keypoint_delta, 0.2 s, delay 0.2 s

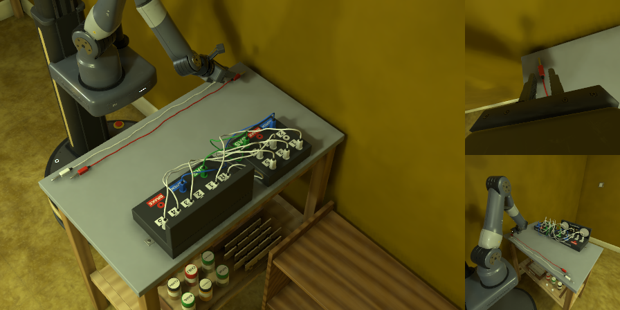R 15 1283 1493, 58 61 54, 68 0 -73, 27. Base. Camera 2144, 2 75 66, 100 -2 0

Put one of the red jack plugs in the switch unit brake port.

R518532522499499500499499500 B500500500
